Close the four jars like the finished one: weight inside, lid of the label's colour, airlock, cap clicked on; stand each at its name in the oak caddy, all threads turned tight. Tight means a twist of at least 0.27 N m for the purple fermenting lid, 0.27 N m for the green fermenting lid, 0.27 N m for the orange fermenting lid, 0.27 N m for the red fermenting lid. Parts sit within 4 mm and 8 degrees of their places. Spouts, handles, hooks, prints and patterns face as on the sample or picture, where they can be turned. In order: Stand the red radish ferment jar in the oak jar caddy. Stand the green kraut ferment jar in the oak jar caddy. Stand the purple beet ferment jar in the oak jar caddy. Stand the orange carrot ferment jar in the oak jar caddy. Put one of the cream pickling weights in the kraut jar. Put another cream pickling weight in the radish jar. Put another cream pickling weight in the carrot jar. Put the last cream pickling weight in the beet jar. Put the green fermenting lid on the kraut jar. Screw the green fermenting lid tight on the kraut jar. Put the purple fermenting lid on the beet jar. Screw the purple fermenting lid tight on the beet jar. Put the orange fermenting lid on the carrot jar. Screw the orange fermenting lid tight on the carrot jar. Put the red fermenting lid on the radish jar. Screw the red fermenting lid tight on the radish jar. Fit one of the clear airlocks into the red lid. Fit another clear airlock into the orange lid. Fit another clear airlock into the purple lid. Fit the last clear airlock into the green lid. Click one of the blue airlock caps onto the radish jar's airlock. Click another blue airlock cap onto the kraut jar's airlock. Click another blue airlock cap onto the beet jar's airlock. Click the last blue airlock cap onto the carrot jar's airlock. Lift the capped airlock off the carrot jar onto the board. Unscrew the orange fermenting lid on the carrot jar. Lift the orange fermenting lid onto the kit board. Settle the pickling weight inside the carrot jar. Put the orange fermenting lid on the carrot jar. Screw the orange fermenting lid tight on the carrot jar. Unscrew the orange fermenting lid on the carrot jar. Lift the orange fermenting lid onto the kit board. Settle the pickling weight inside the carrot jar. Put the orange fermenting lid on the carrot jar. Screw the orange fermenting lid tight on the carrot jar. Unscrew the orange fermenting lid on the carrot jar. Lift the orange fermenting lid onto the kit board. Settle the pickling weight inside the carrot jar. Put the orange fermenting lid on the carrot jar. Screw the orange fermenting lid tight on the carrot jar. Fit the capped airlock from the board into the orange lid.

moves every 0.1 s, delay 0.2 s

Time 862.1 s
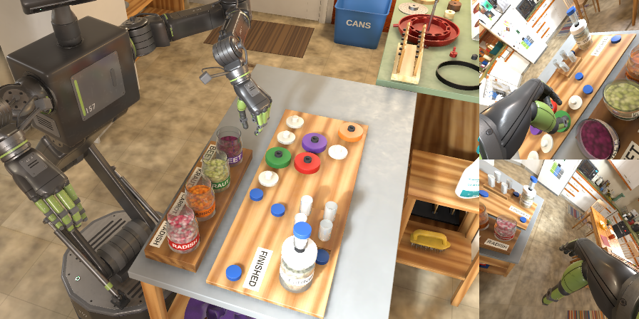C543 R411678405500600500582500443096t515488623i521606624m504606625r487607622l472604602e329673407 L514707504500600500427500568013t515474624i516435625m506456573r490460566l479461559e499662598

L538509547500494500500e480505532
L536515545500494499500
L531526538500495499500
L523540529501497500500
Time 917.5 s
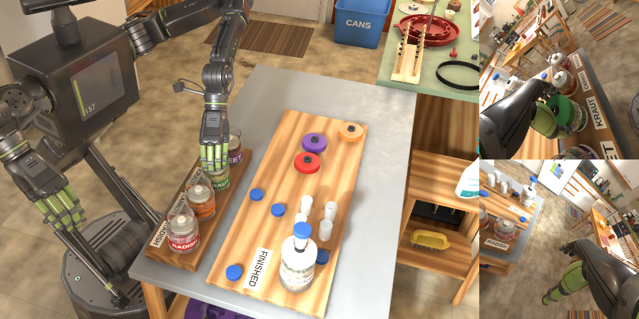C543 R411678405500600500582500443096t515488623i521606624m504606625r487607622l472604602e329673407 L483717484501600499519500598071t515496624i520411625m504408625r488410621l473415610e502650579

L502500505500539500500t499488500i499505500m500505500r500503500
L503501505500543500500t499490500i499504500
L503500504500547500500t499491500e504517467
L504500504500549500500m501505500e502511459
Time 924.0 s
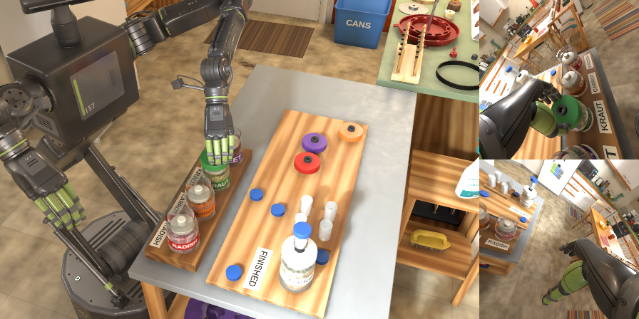C543 R410678406500600500582500443096t515488623i521606624m504606625r487607622l472604602e329673407 L486712483501600497500503600056t514489624i520419625m504418625r488417621l473415609e500644580

L501519503503536501500i502495501m500498501e510546490
L501520502503542500500
L500520502503545500500t502498500i502495500
L500520502503547500500
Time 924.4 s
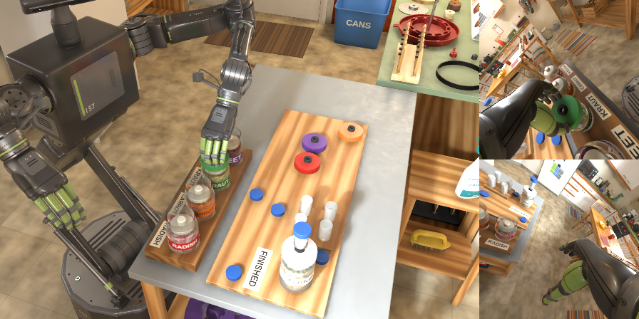C543 R410678406500600500582500443096t515488623i521606624m504606625r487607622l472604602e330674407 L486713483500600497548503588056t515489625i521419625m504418625r488417621l473415609e504659580

L500520502502547500500m500498501e501515460
Re498498501 L500519502502547499500t500498500i502495501
L499519503502547499500
L500519503502547499500t495498500i500499500
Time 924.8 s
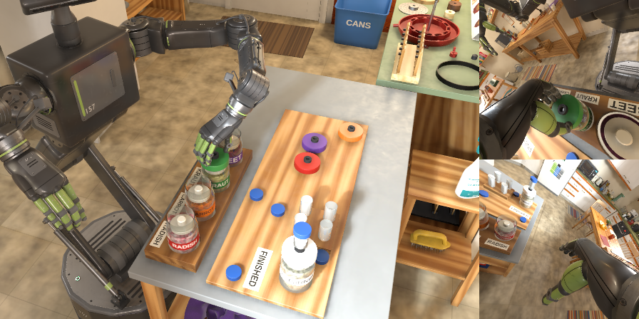C543 R411678406500600500582500443096t515488623i521606624m504606625r487607622l472604602e330674406 L486713483498600497592503539057t519489625i521417625m503418625r488417621l473415609e505666566

L501519502502535500500t493493500i499503500m502499502r500505500l500505500e493504465
L502518502502518501500t493484498i498509499m502502501
Lt490475497i499514499m502503501l500503500
L501518503t490476497
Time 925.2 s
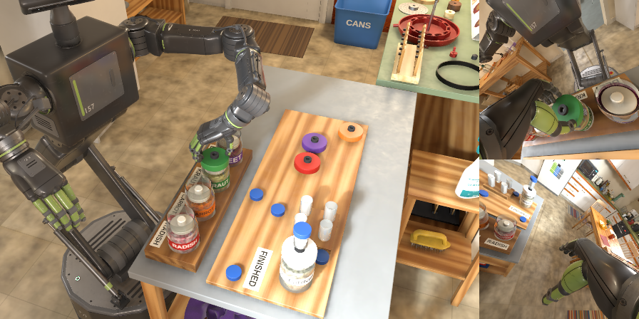C543 R410678405500600500582500443096t515488623i521606624m504606625r487607622l472604602e329673407 L486713483499600499599501487057t528489624i521414626m502421623r488420621l473418609e503666550

Lt494483499i500508500m501502502
L500515501501498500500t492487500i501505501m501499502r500497501l500498500
L500511501501492500500t490501503i501495502m501489503r500488501l499489499
L500505502500492501500t489515501i501488501m501480502r500480500l500485497
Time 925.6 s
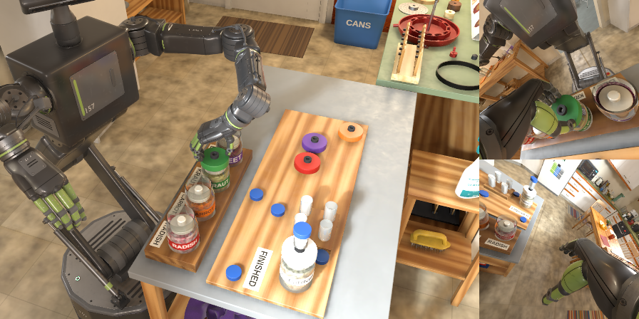C543 R410678406500600500582500443096t515488623i521606624m504606625r487607622l472604602e329673407 L486713483499600500599501485054t527488624i520417625m503421623r488422621l473419609e503665549

L499499502499495501500t491520499i500484500m500478502r500480499l500485496
L499489501t492524497i500483498m500479500r500488499
L501476500499498500500t494518495i500493498m500493499l500495498e499486502
L505470504500494500500t498505498l500497499
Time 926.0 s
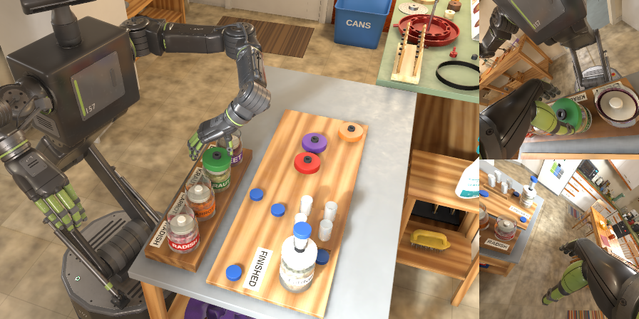C543 R411678405500600500582500443096t515488623i521606624m504606625r487607622l472604602e329673407 L486712484499600500600501496085t517502626i521402627m504401626r488400622l472403606e504665552

L511474509500488500500t501498501m500501500
L518485513499483501500t502495502m500501500
L523498516499478500500
L527508518500474500500e503503537
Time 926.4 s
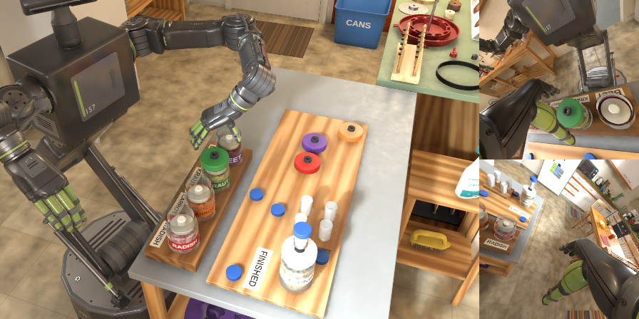C543 R411678405500600500582500443096t515488623i521606624m504606625r487607622l472604602e330674407 L489702486499600500600501508096t514510623i521402627m504397625r488398622l472400605e504660555

L530511519500471500500e502504537
L531510519500469500500e500505538
L531510519500469500500e497504539
L530510520500470499500e496503535
